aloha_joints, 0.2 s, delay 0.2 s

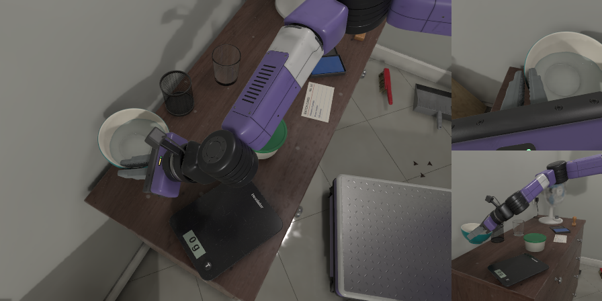R joints 24 82 -109 86 -157 62 85, 1052 136 132, 81 -7 -58, 2 -99 14, 11. Torso joints 407. Camera 819 355 714, 6 -45 -89, -99 -15 1
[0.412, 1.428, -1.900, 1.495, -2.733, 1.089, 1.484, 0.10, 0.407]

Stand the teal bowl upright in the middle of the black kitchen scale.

[0.453, 1.460, -1.897, 1.559, -2.721, 1.113, 1.474, 0.00, 0.409]
